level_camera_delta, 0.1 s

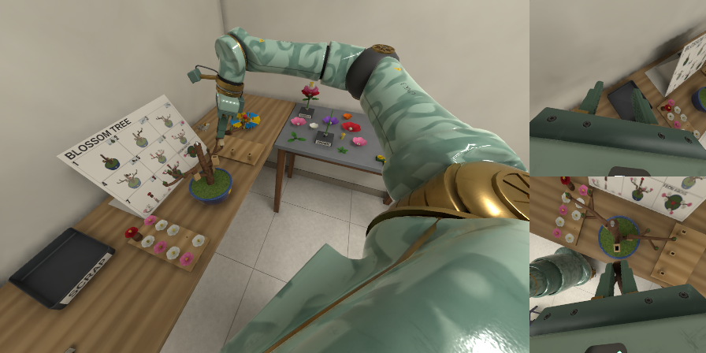R -133 308 457, -32 94 -7, -23 -1 97, 13. L -670 251 53, -31 67 67, 90 0 43, 50. Base. Head -40 48. Camera 592, 0 75 67, 100 0 0

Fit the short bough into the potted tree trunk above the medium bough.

R501500500500500500487 L501500500 B498506495
